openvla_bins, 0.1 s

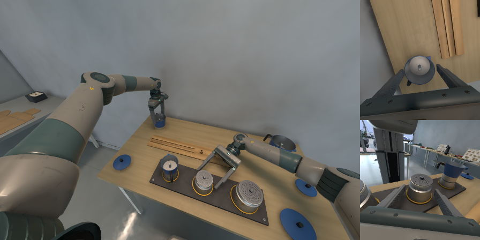R 136 278 585, -74 63 -22, -61 -50 61, 98. L -157 -20 895, 0 78 63, -39 58 -71, 112. Base. Camera 641, 0 -77 -63

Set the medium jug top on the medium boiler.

125 131 127 128 128 128 195 128 129 129 128 128 128 223 128 128 128
